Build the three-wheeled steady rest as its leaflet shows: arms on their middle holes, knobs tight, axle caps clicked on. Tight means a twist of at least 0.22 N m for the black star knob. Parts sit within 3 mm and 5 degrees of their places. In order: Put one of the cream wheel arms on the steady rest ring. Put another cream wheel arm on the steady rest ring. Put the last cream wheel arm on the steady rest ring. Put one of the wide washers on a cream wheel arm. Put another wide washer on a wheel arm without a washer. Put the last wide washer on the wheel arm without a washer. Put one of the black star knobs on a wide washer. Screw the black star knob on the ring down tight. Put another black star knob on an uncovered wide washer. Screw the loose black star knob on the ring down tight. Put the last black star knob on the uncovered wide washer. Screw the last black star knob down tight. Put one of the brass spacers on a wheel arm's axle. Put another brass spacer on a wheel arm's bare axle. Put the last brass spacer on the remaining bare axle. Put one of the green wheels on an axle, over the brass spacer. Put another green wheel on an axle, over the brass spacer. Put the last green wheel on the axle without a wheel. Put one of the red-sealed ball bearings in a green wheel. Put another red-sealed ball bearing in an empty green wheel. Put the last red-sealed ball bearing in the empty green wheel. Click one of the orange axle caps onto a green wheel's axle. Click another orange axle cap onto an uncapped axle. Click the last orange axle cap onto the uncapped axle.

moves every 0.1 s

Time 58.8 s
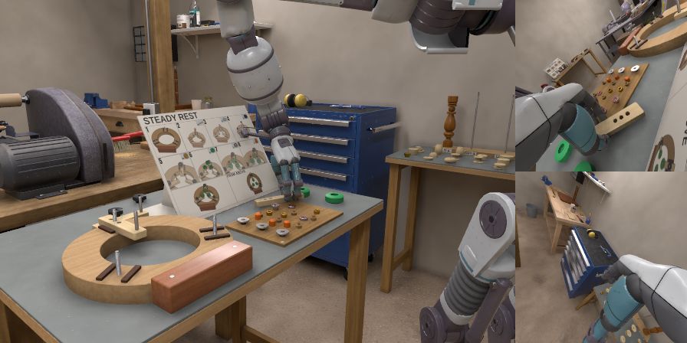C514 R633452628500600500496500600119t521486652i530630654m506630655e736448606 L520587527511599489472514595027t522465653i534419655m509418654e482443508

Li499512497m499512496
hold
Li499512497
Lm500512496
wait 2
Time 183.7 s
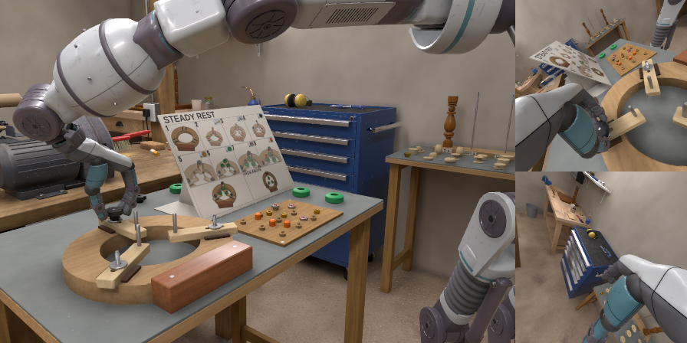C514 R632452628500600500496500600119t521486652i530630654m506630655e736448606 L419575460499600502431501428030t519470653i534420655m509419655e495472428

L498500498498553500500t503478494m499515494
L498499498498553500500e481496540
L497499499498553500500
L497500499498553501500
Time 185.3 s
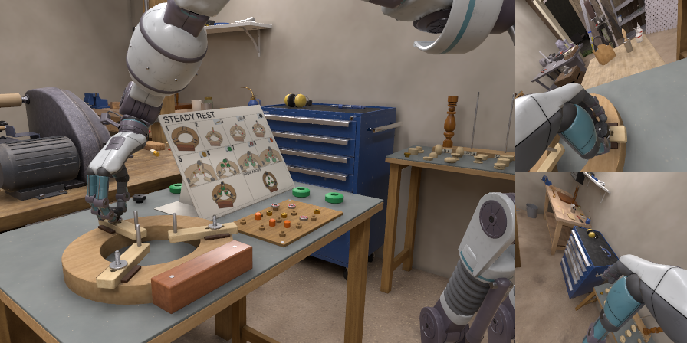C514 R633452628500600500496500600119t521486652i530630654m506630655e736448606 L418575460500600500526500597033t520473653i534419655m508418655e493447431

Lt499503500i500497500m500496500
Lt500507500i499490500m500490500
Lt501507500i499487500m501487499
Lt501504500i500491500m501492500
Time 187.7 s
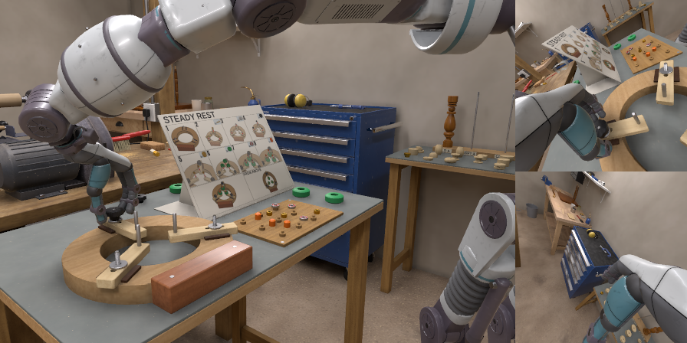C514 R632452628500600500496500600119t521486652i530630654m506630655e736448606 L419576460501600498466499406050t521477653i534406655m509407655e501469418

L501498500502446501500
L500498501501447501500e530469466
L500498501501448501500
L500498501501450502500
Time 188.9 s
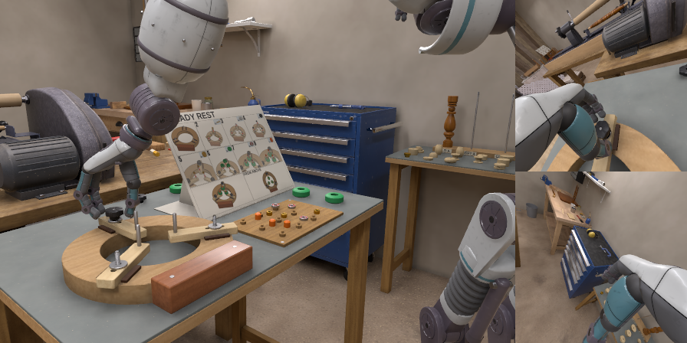C514 R633452628500600500496500600119t521486652i530630654m506630655e736448606 L419575460500600501600500497050t521477653i534406655m509407655e499424432

L501501500499460500500
L501502500499459500500
L500501500499458499500
L500501499499456499500
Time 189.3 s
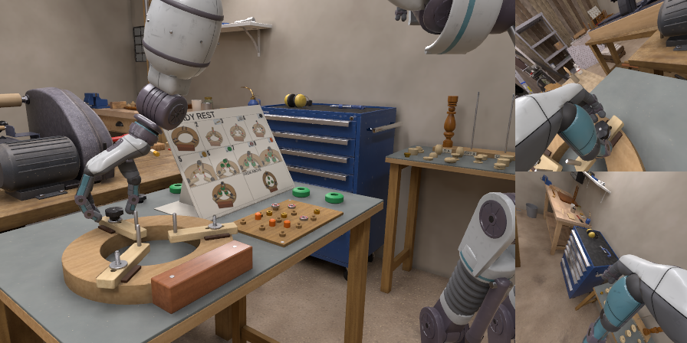C514 R633452628500600500496500600119t521486652i530630654m506630655e736448606 L419575460499600502588500547050t521477653i534406655m509407655e492420451

L501501499499455499500
L502501499499456499500t500497500i500503500m500503500
L501500500499461498500t500495500i500505500m500505500
L501500501499470498500i500505500m500505500
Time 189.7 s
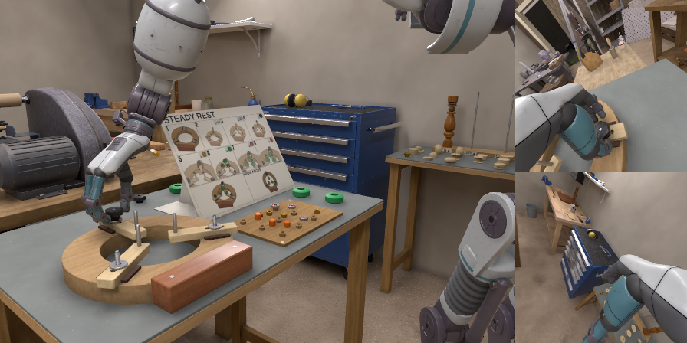C514 R633452628500600500496500600119t521486652i530630654m506630655e736448606 L419575459499600501537499593046t521475653i534409655m509409655e488425458

L500500500499484499500t500496500i500505500m500505500
Lt500501500i500505500m500505500
Li500505500m500505500
Li500505500m500505500
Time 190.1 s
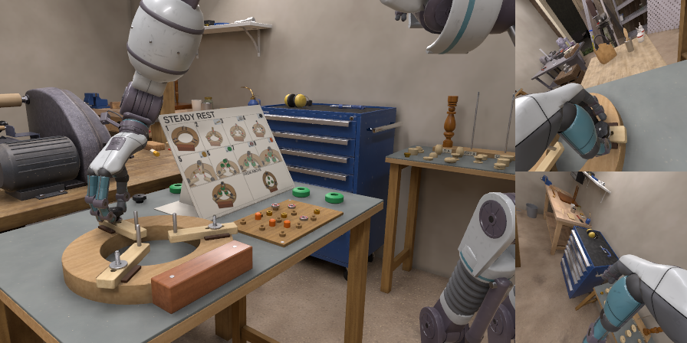C514 R633452628500600500496500600119t521486652i530630654m506630655e736448606 L419575459500600500524500597038t521474653i534415655m509415655e487428459

Li500505500m500505500
Li500505500m500505500
Li500506500m500505500
L500500501500505500500t500497500i500502500m500501500e501499496
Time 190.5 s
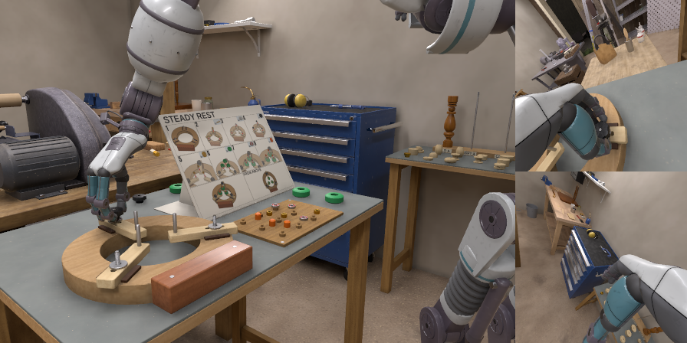C514 R632452628500600500496500600119t521486652i530630654m506630655e736448606 L419575459500600500524500597034t521475653i534420655m509420655e487428459

L500500501500517500500t501487498i499505498m500505498e504493495
L500500501500529500500t502479496i498508497m500508496
L500500501500539501500t502476494i498511496m500511495
L500499501500544501500e509483490
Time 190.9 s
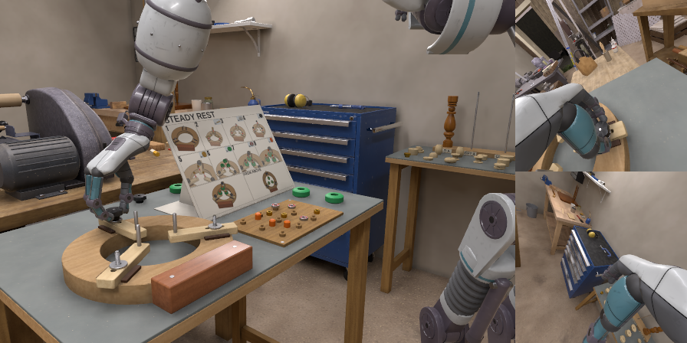C514 R633452628500600500496500600119t521486652i530630654m506630655e736448606 L419575459500600500558500581030t522472653i533421654m509421654e489423458

L500499501500544500500t501476494i499513496m499512495
L501499501500542500500
L501499500501540500500m499513495
L501499500501539501500
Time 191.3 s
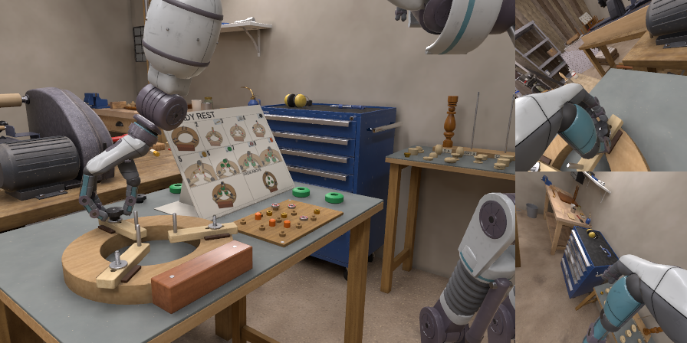C514 R632452628500600500496500600119t521486652i530630654m506630655e736448606 L419575460501600499595500532029t522471653i535421654m508421654e493420449

L501499500501538501500
L502499500501538500500
L502499499501538500500
L502499500501538500500
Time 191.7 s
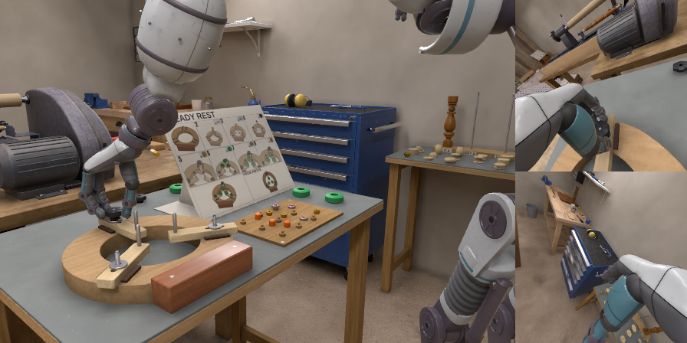C514 R632452628500600500496500600119t521486652i530630654m506630655e736448606 L419575461500600499597500477029t522471653i535421654m508420655e501426427

L502499499501539500500
L502499498501540500500
L502499498501542500500e517545465
L502499498501546499500
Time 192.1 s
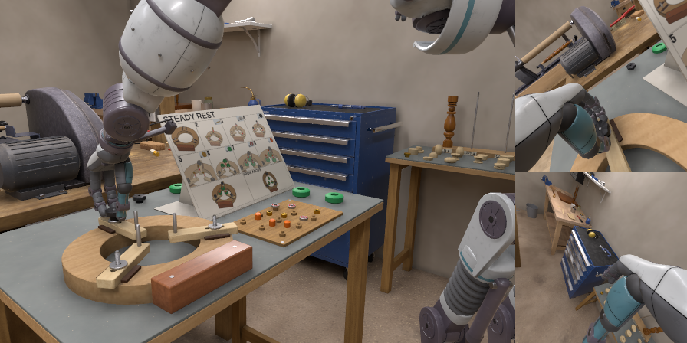C514 R632452628500600500496500600119t521486652i530630654m506630655e736448606 L419575461499600499574500432029t522470653i535421654m508420655e510443409

L502499498501551499500
L501500497501553499500
L501500497500553499500
L500500497500553500500e472532535
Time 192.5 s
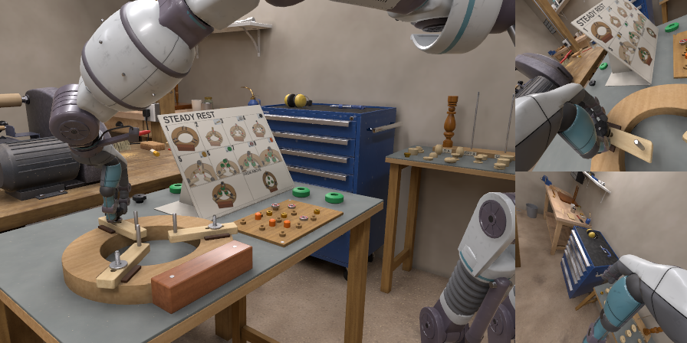C514 R632452628500600500496500600119t521486652i530630654m506630655e736448606 L419575461499600500509500400029t521470653i535421655m508420655e505460411

L500500497499553500500
L499500497499553499500
L499500497498553499500
L498500497498552500500e472509551
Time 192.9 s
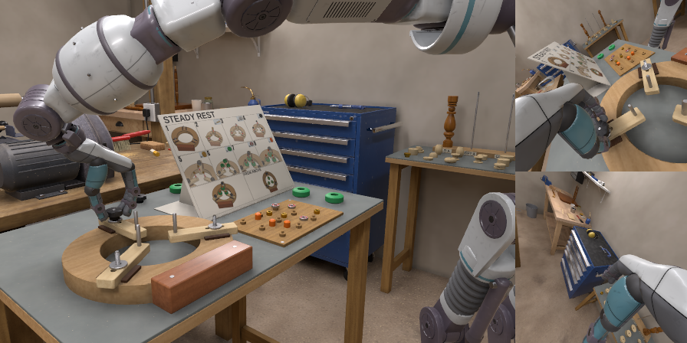C514 R633452628500600500496500600119t521486652i530630654m506630655e736448606 L419575461499600501429500430029t520470653i535421655m508420655e493469430

L498500498498553500500
L498499498498553500500
L497499498498553500500e488491529
L497500498498553500500
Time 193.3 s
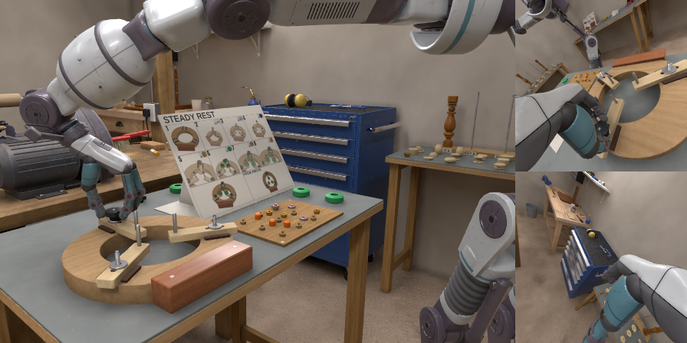C514 R633452628500600500496500600119t521486652i530630654m506630655e736448606 L419575460500600501400500499029t520470653i535421655m508419655e486468446

L498499499498553501500
L498500499499553501500e501477498
L498500500499553501500
L498500500499553501500e507478484
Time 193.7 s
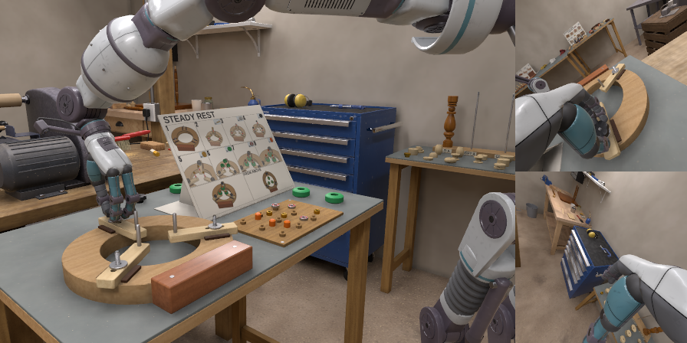C514 R633452628500600500496500600119t521486652i530630654m506630655e736448606 L418575460501600501428500570029t520470653i535421654m508420655e486459446

L498500500499553501500t504478494i497513496
L498500500500553501500e512476477
L499499501500550501500t503485497i498508498m500509497
L500499501500542501500t500496500i500502500m500502500e513480478
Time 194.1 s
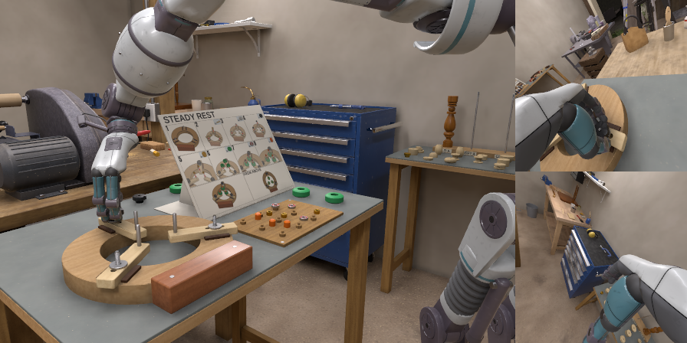C514 R633452628500600500496500600119t521486652i530630654m506630655e736448606 L418575460501600500497500600029t521471653i534421654m508421655e490449437

L500500501500531501500t499500500i501500500m500499500
L500500501501516501500i501500500m500499500
Lt499500499i500499499m500499499
Lm500499500
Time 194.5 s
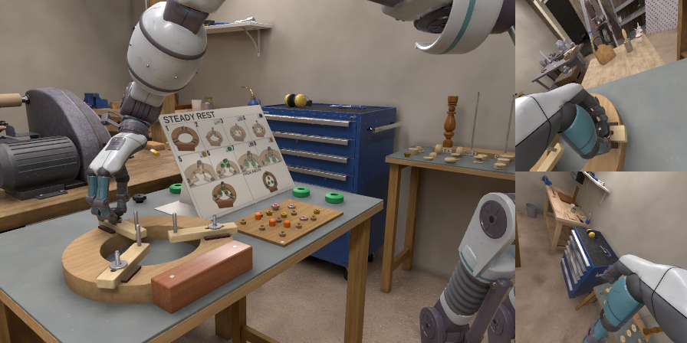C514 R633452628500600500496500600119t521486652i530630654m506630655e736448606 L418575460500600500526500597033t521473653i535419655m508418655e493445433

Lt499503500i500497500m500496500
L500500500500500500500t500506500i500490500m500489499
Lt501508501i499485500m501486499
L500500500t501504500i499490499m501491499
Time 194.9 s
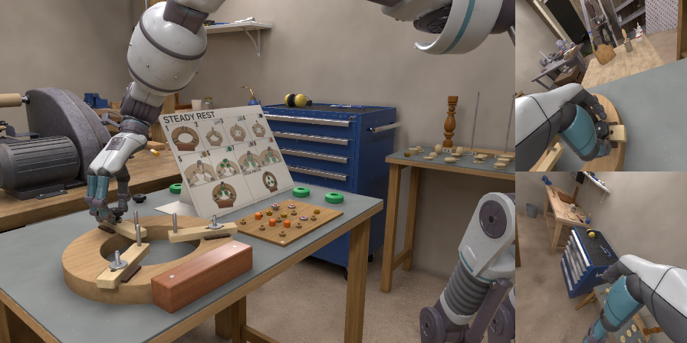C514 R633452628500600500496500600119t521486652i530630654m506630655e736448606 L418575461500600500526500597048t520477653i534410655m508408654e493445433

Lt501501500i499497500m501498500
L500500500500497500500t500498500
L500500499500487500500
L500500499500474500500t500499500e493514510
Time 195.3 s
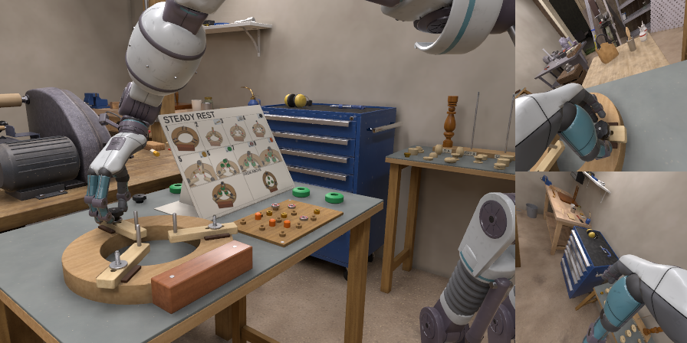C514 R633452628500600500496500600119t521486652i530630654m506630655e736448606 L418575460500600500518500598051t521478653i534407655m509406654e492446434

L499501500500461500500
L499501500500451499500e487524523
L499501500500447499500
L500500500500447499500e489525522
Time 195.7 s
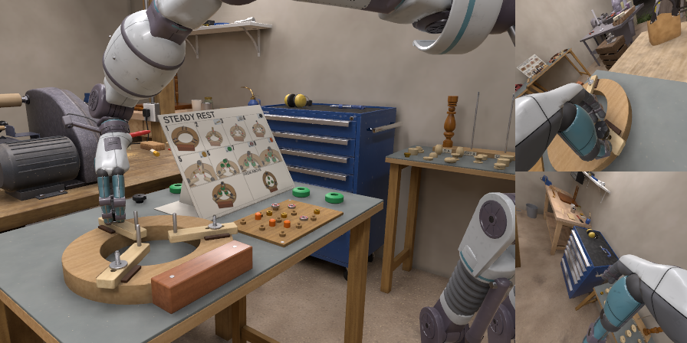C514 R632452628500600500496500600119t521486652i530630654m506630655e736448606 L418575460499600500454499589050t521477653i534407655m509406654e487455442

L500499499500447499500
L501499499500446499500e494524514
L500499499501446499500
L500500499501447499500e502522498
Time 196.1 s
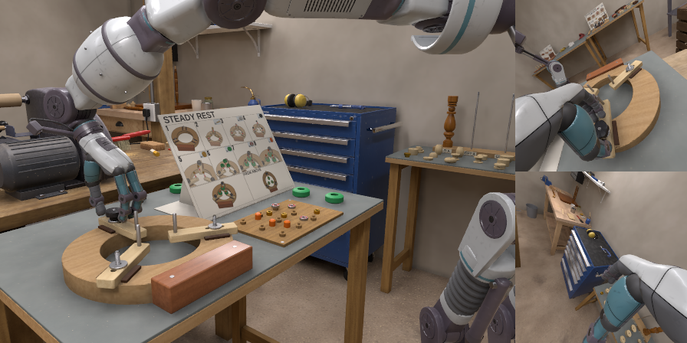C514 R633452628500600501496499600119t521486652i530630654m506630655e736448606 L418575460499600499408499540050t521477653i534407655m509406654e485464448

L500500499501447499500
L501500499501446499500
L502500499501446500500e515507464
L502500498501446500500
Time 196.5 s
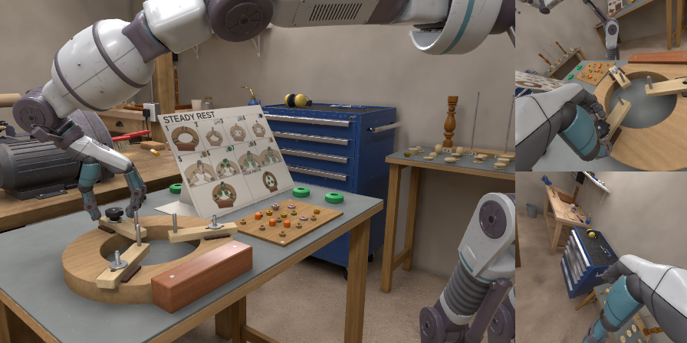C514 R632452628500600500496500600119t521486652i530630654m506630655e736448606 L418575460500600499411499455050t521477653i534407655m509406654e489470439

L502500498501446500500
L501499498502447500500e531490447
L501499500502447501500
L501499500502446501500
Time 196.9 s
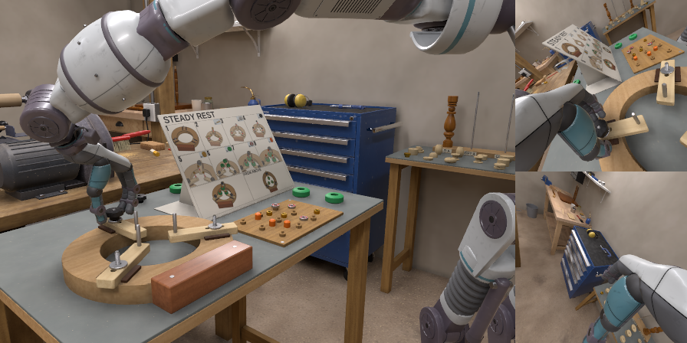C514 R632452628500600500496500600119t521486652i530630654m506630655e736448606 L419576460500600498468498405050t521477653i534407655m509406654e499465419

L501498500502446501500
L500498500502446501500e530468467
L500498500501446501500
L500499501501447501500
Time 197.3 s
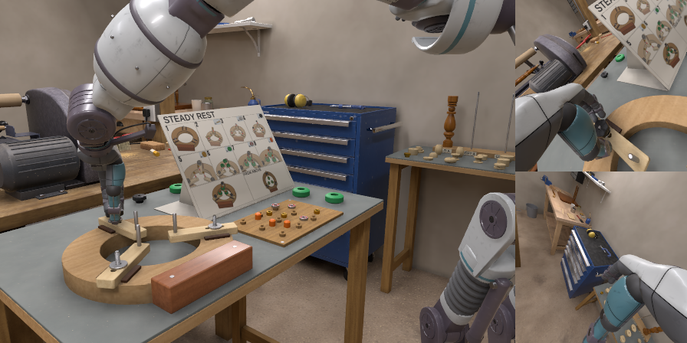C514 R633452628500600500496500600119t521486652i530630654m506630655e736448606 L419575460501600499544499410050t521477653i534407655m509406654e509450408

L500500501501451502500
L500500501500454502500
L500500500500456501500
L500500500500459501500
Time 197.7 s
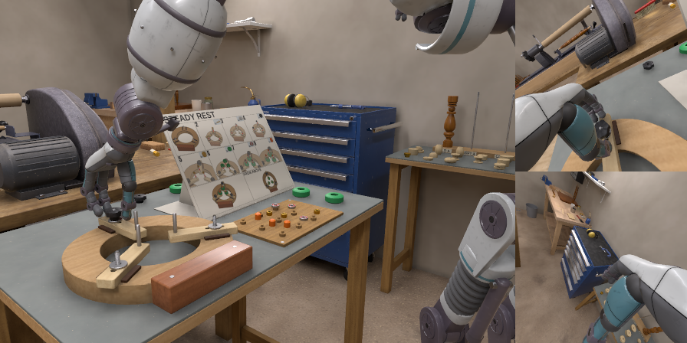C514 R633452628500600500496500600119t521486652i530630654m506630655e736448606 L419575461501600500588499452050t521477653i534407655m509406654e505432418

L500501500499460501500e476470553
L500501500499460500500
L500502500499460500500
L500501500499460500500
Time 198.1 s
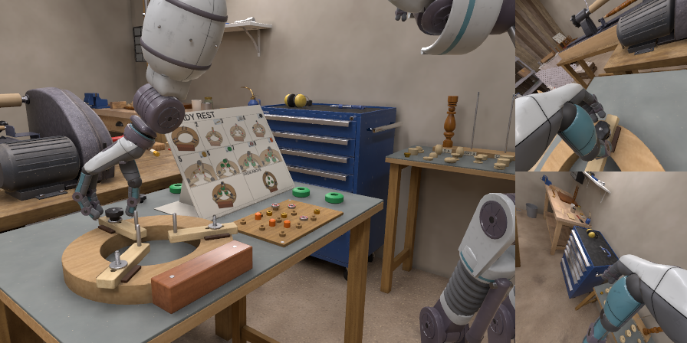C514 R633452628500600500496500600119t521486652i530630654m506630655e736448606 L419575460500600501599500516050t521477653i534407655m509406654e496422439

L501501499499459500500
L501501499499458499500
L500501499499456499500
L500501499499454499500e488515519
